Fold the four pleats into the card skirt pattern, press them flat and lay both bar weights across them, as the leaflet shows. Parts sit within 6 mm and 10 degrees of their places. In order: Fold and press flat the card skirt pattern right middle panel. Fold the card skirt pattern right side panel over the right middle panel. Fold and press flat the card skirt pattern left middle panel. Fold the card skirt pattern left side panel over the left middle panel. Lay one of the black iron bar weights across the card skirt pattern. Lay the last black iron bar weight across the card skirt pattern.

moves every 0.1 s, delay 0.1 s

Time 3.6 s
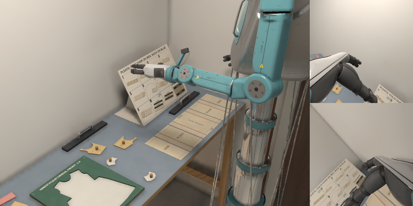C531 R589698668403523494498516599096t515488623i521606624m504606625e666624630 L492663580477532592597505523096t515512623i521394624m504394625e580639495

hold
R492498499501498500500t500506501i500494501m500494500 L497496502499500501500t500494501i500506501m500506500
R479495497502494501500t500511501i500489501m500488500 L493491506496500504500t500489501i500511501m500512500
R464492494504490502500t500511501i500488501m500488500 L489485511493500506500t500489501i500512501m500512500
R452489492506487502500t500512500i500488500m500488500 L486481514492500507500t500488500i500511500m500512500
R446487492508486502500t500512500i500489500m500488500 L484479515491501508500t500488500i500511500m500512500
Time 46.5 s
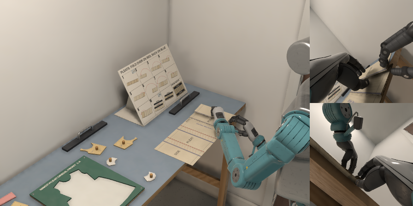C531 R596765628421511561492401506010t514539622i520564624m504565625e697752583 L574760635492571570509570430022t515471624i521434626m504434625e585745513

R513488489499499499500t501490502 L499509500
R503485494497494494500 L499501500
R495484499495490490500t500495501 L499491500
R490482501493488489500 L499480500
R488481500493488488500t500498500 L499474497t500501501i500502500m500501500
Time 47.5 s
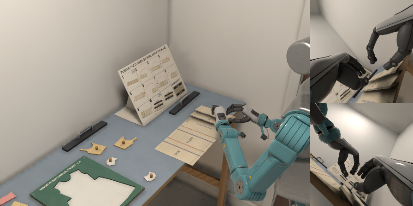C531 R586751624418549529454413516022t515528624i521565625m504566625e705750586 L572750619486558581509582443014t516467623i521439625m504437625e588751496

R457504497494494483500 L495505448518494503500t499504501i500497500m500499500
R457506496494495483500 L497511452518493504500i500494501
R462508496495496484500e447504493 L498517455517492505500m500497501
R474516498497498489500e472501508 L500521457517491505500i500498501
R487523499e494500514 L500522459516490505500
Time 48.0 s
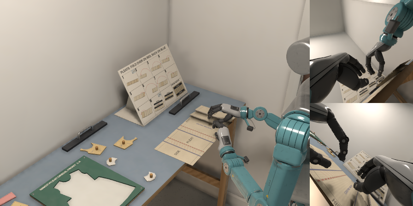C531 R566755623432571518431430518022t515528624i521565625m504566625e679754581 L570755594472529592508596472019t515470624i521436625m504436625e604753476

R496524500 L498522462515491505500
R499518500 L495522466513492504500
R499510500 L489524473508495502500
R500507500t500496501 L484523481
Rt500493502 L487515490
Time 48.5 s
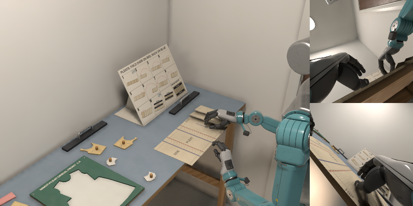C531 R565762622432571518431430518016t515534622i521565625m504566625e681754584 L566766578461510592504599491020t515471624i521436625m504436625e607753474

Rt500491503
Rt500490503
Rt500488503 L500501500
Rt500487503 L499501500
Rt500486503 L494501503504499497500
Rt500485503 L488501507508499494500t500497500i500502500m500502500
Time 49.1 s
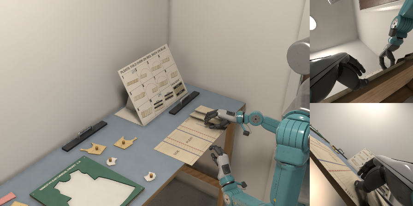C531 R565762623432571518431430518017t515533623i521565625m504566625e680754584 L564767577461509592506600493020t515471624i521436625m504436625e606753475

Rt500484503 L485502510512500492500t500495500i500505500m500504500
Rt500483502 L484503510514500490500m500504500
Rt500482502 L488502509515500489500t500496500i500505500m500504500
Rt500482502 L492502507515500489500t500498500i500502500m500502500
Rt499481503 L496502504515500489500t501492498i500505498m500502499
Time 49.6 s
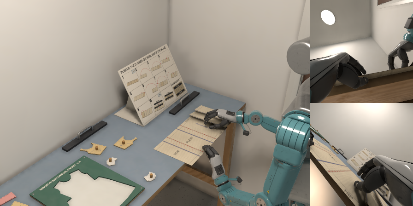C531 R565761623432571518431430518019t516532623i521565625m504566625e680754584 L557768582461492592523596518009t515465624i521442625m504441625e603754491

Rt499481503 L498501502515500489500t502482493i499512495m500506497
Rt499480503 L499500502515500489500t503476489i499516493m500508496e496497523
Rt499479502 L500499502514500490500t502484493i499509496m500507497
L500497502512500491500m500508497e496496517
Rt499478502 L500495502511499492500t504484493
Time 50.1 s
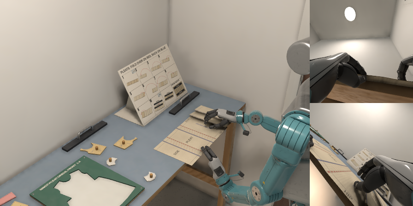C531 R565761623432571518432430518020t515531624i521565625m504566625e680754584 L557767582458476588539582541000t514459622i520449623m504440625e601752503

Rt499478502 L499497502507500495500t505484493i500506497
Rt499477502 Lt505486494i500505498
L499499501t506487495i500504499
R501509499t499476502 Li500503499
Lt506488495
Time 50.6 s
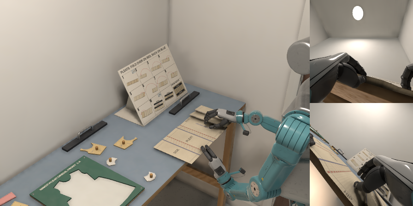C531 R565761623432571518432429518020t515530624i521565625m504566625e680754584 L557766582457473586543578546000t513459622i520449623m504440626e601751505

Rt499475501 Lt506489496i500502499m501508496
L500496503e498502496
L501493506e498502493
Rt500475502 L501490507497500501500t506488496m500509496e498503487
Rt500474502 L502488507493500504500t507485494i500505498m500512495e498503481
L504485508490500506500t509475488i499512494m500516492e497503476
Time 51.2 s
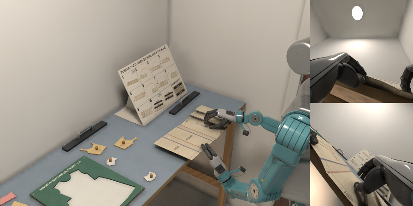C531 R565761623432571518432429518021t514529624i521565625m504566625e680754584 L557763583457474587541580544000t512458622i520449623m505438626e600753500

Rt501474502 L506485509487501508500t510475487i499513494m500517492e497503475
Rt502474502 L507485512486501510500t511475487i500513494m500518491e498502476
L508486513485501511500e498502479
L509489515484501511500m500519490e497501483
Rt503475501 L510494515484501511500e497499486
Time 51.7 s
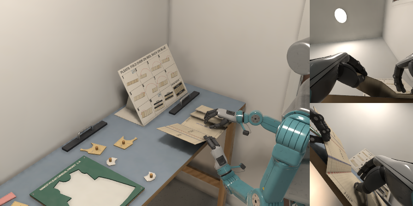C531 R565761623432571518432429518022t514528624i521565625m504566625e680754584 L560755587460489591526594523000t512455621i525452622m505438626e599754488

Rt504475501 L510500514484500510500e497499491
L509505513485500509500e498500493
L507509511487500508500t510477488i493514493m499516493
Rt504476502 L506512509490501507500i493515491m500514493
L504513508492501506500
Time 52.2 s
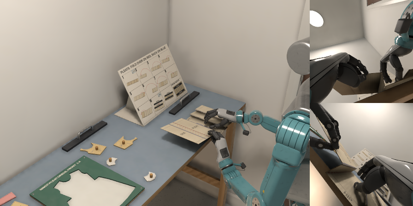C531 R565761623432571519432429518022t514529624i521565625m504566625e680754584 L565757594461506592510600498000t515456621i524448624m503443624e598753484

L503513507493500505500t510476487i498518490m501510495
L503512505
L502512504t508481491i500514493m500506497
Rt504476502 L501512503t503493497i501505498m501502499
L500512502t500501500i501500500m501499500
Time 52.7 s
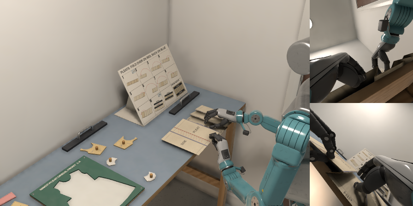C531 R565761623432571519432429518022t515529624i521565625m504566625e680754584 L566763596461510591504600491000t515457622i517446624m505446623e598753487

L500510502i501500500m501498500
L500508503t499501499i500500499m500497500
Rt505476502 L502507506t499502500i500500499m500497500
L504505509t499503500m500497500
L507503512
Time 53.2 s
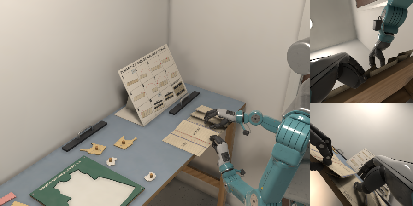C531 R565761623432571519432429518022t515529624i521565625m504566625e680754584 L567767597461510591504600491003t515459621i519441624m505442623e598753491

L508502514t501505503i502498501m499495502
L507502511t501503503i502498501
L504501506t501501502
L502501502t500497501
L500502501t500495500
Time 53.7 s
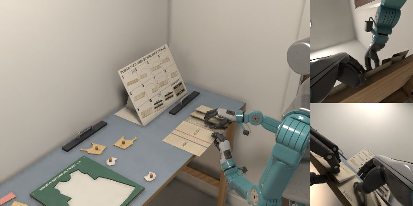C531 R565761623432571519432429518022t515529624i521565625m504566625e680754584 L570768602460510591504599491012t515463624i521436626m504436625e600753495

L500504501t500495500
Lt500499499i500503499
Lt501492497i500509498m500503499
Rt504477501 Lt502481491i500516494m500507497
Lt504472485i499523491m500511496
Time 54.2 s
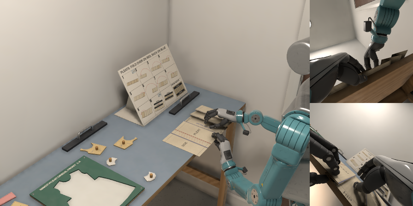C531 R565761623432571519432429518022t515529624i521565625m504566625e680754584 L570768602461510591504599491003t516455623i521438626m504437625e600753495

Lt504474485i499523490m500510496
Rt504477502
L500502500
Lt502474485
hold
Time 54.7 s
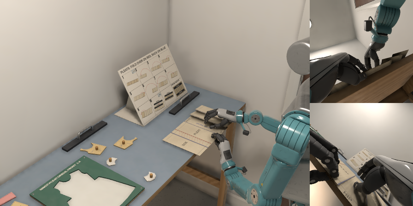C531 R565761623432571519432429518022t515528623i521565625m504566625e680754584 L570768602460510591504600492000t518454622i527440625m504439624e600753496

hold
hold
Rt504478502
hold
Rt504478503
hold
hold
Lt502474485i493522490
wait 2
Li493523489
hold
Lt502480489i496519492m501506497
Rt504478501 L498501499t503493497i505507498m501502499
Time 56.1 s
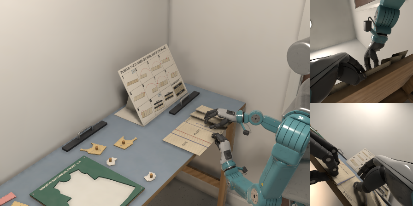C531 R565761623432571518432429518021t516529624i521565625m504566625e680754584 L571768602461510591504600491000t514453622i517440625m504439624e600753496

L498499499t503501500i508500500m501500500
Lt502501500i505499500m500499500
L500498501t501502500i503499500m499498500
Rt503478502 L502498503t501502500i502498500m499498500
L503499505m500498500
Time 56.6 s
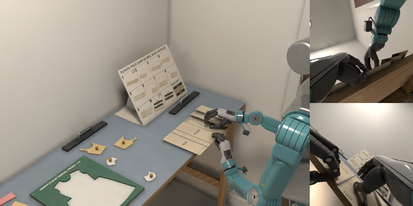C531 R565761623432571519432429518022t516529624i521565625m504566625e680754584 L570768602461510591504599491005t517458623i527438625m504437624e600753495

L505500508m500499500
L506500510t498505502i496501500m500498501
Rt503478502 L505500508i494505500
L503501505t498504501
Rt502478502 Lt499502500i497505500
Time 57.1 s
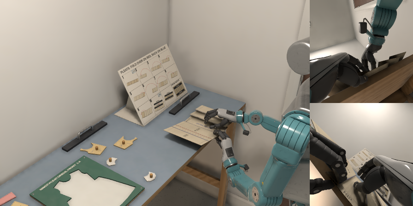C531 R565761623432571518432429518021t515529624i521565625m504566625e680754584 L573767606461510591504599491012t516463625i523439625m504432626e601753498

L500502501t500494498i499504499m500503499
L499504500t502480492i499512495m501508497
L499507500t504469486i499520491m501512496
L499509500t504471485i498522490m501511496
Rt502478502 L500509500t503475486i497524488
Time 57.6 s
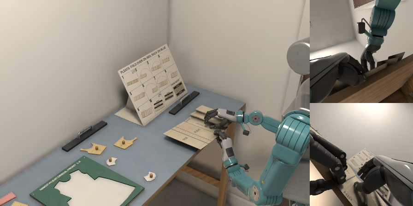C531 R565761623432571518432429518022t515529624i521565625m504566625e680754584 L573768606460509591504600492000t517454622i523440625m505439624e601753500

L501509500
Lt501477487
Li494527487
hold
hold
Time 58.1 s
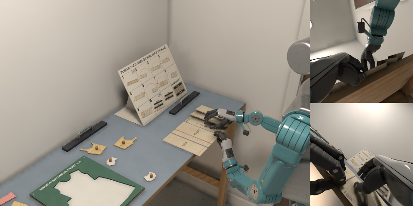C531 R565761623432571518432429518021t515529623i521565625m504566625e680754584 L574769606461508592504600493000t515452621i522439626m505438624e601752501

hold
hold
Lt506479488
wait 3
Rt501478502
hold
hold
Rt502478503 Lt504484492i500521491m500506498
L498503499t501494498i500508498m500502500
L498500499t500501500i500499500m500499500
L498497499t500501500
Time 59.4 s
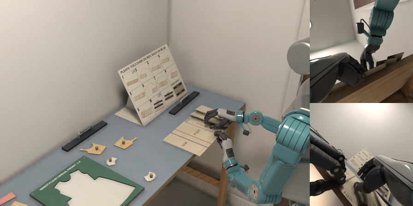C531 R565761623432571518432429518021t515529624i521565625m504566625e680754584 L574768606461509592504600491001t514454622i520438626m504438624e601753500

L498495499499500500500t500501500i499498500m500498500
L501495498t500501499i499497500m500497500
Rt501478501 L504496496t500500499i500497500m500497500
L510496492t500499498m500499500
L514497487t500496498m500502500
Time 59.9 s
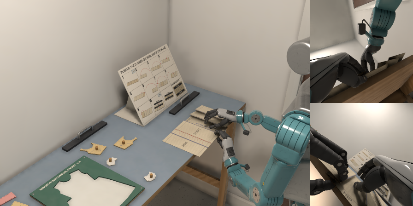C531 R565761623432571518432429518021t515529624i521565625m504566625e680754584 L575767605461511591504599490012t514461623i520434626m505434624e603754495

L511499480t500495497m500503500
R500508499 L503502474t500503500i500501500m500503500
R500500499 L490502468500498500500t500509503i501502500m500501501
R500490499t501478502e499500501 L478502464500496500500t501511503
R501480499e499500506 L472501462501496500500m500499501
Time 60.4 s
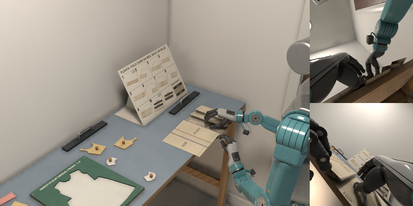C531 R565759623432571518431430518027t515523625i521565625m504566625e680754584 L576766592459511591504599490012t514463623i520435626m505437625e604754481

R500474498500499499500t500489500e498499512 L471501462501496500500t500505501
R494476492500497500500t500507500e496499515 L471501463500495500500t500503501
R488485485500495500500t500517499e494498516 L472501464500495500500
R485495480500494500500t500517498e495498518 L476500468
R485504479500494500500e496498520 L481500475501497500500
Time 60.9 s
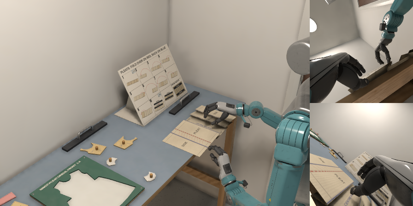C531 R562749618432572515429431515030t516520626i521565625m504566625e677754592 L560766572452511587505599491019t515470624i521436626m505436625e600751467

R489513485500495500500e500498516 L489501487
R494519493e503498509 L496500496500499500500
R498522497e505499503
R500522499e505500500
R500518500e504501500
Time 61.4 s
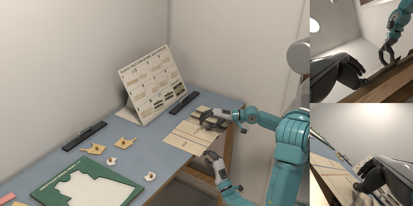C531 R558757612432572511429431511023t516527624i521565625m504566625e678753596 L556766567451511586505599491019t515470625i521436626m505436625e599750465

R500515500e503500500
R500510500t499499501e502500500
Re501500499
Rt499493502
Rt499491503
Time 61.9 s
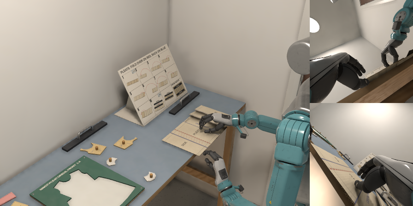C531 R558761612431572511429430511016t515535623i521565625m504566625e679753596 L557766567451511586505599491019t515470625i521436626m505436625e599750465

Rt499489503
Rt499488503
Rt499487502
Rt499485502 L499501501
Rt499484502
Rt499484503 L500501500
Rt499483503
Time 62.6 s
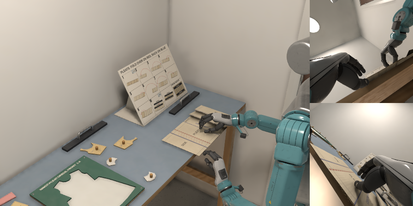C531 R558761612431571511429430511018t515533623i521565625m504566625e679753596 L556767567451510586505599491019t515470625i521436626m505436625e599751465

Rt499482503
L496501502502500499500
Rt499481502 L491501505506500496500
Rt499480502 L486501509510500493500t500494500i500506500m500505500
L485501511513500490500
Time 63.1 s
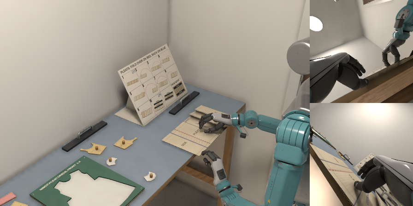C531 R558761612431571511430430511019t515531624i521565625m504566625e679753596 L553767569451506587510599499017t515469625i521437626m505437625e598752470

Rt499479502 L486501510515499489500t500494500i500506500m500505500
L489502507515499489500t501496499i500504499m500502499
Rt499478502 L493502505515500489500t501489496i500508497m500504498
L497501503515500489500t500499500i500501500m500502500
Rt498478502 L499500502515500489500t500502501m500499501
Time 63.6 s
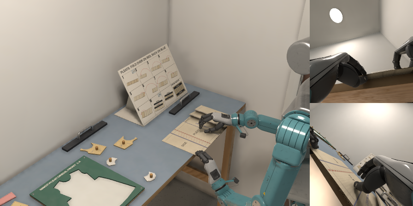C531 R558760612431571511430430511020t515530624i521565625m504566625e679753596 L549767572451491587530592526001t515461623i521447624m505442625e598753484

Rt498477502 L499499502514500489500t501497499i500501499m500501499
L500498502513500490500t502489496i500506497m500503498
Rt498476502 L500496502512500491500t502491497i500505498
L500496501509499493500
Rt498476502 Lt503491497i500502500m500506498
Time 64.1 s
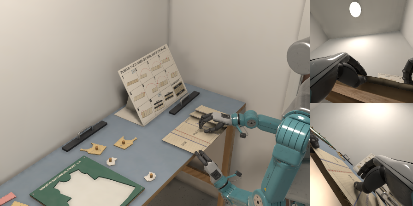C531 R558760612430571511430430511021t515530624i521565625m504566625e678753596 L549765572449481584544578545002t513462623i521450623m505440625e602754491

Rt498475502 L500499501501500499500
Lt504491497
Lt505492498i499500500
L500499502t505494498i500499500m500505498
L501495504
L503492506499500501500t505495498i500499500e499500495
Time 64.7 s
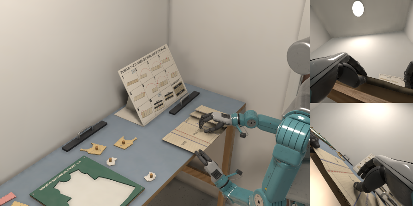C531 R557760612430571511430429511022t515529625i521565625m504566625e678753596 L549764573448480583544577546002t513462623i521450623m505439626e602754491

Rt499476501 L503489506496500503500m500507497
L504487508492501505500t507487496i499505498m500510496
L505485509488501508500t509475489i499512494m500514493
L506484510486501510500t510470486i499515492m500516492
Rt501476501 L507485512485500510500t511472486m500518492
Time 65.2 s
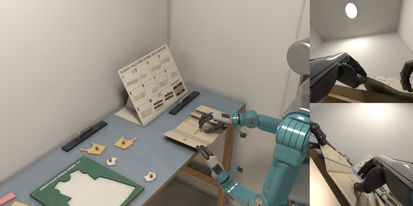C531 R558760613430571511430430511022t513528624i521565625m504566625e679753596 L551758575450487585536587535000t511459622i520452622m505438626e601754483

Rt502476501 L508488514485500511500m500518491
L509492515485501511500t513474486
Rt503477501 L509498515485501510500
L508503514485501510500
Rt503477501 L507507512486500509500i498515492m503514494
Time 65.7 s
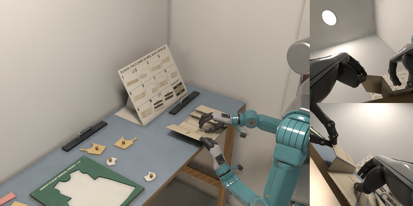C531 R558760613430571511430430511022t514528624i521565625m504566625e679753596 L555754581451500587518598510000t512458622i521451623m502441624e600753478

L506510511488500508500
Rt504477502 L505513509491500506500i498517490
L504514507492500505500
Rt504478502 L503514506494500503500t510473486i498519489m500507496
Rt504478502 L502513505
